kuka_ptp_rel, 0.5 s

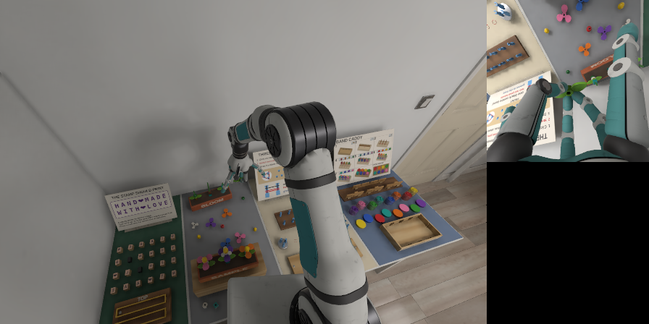R joints -17 37 96 0 48 -8, 603 166 293, 0 -1 -100, 90 43 -1, 13, tips 0 -14 146, 103 -34 137, 9 12 147, -9 12 146, -101 -33 138. Torso joints 824. Base. Camera 24 184 1009, 69 -4 -73, -5 -100 0

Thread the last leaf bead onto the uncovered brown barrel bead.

PTP_REL {A1 -6.52, A2 15.21, A3 -19.90, A4 0.31, A5 4.87, A6 9.18}
GRIP(0.5)
SET_index({index_x -1.5, index_y 0.8, index_z 1.1})
SET_middle({middle_x -1.9, middle_y 0.4, middle_z -0.4})
SET_ring({ring_x 3.1, ring_y -2.2, ring_z -1.7})
SET_little({little_x 2.0, little_y 1.1, little_z 2.1})
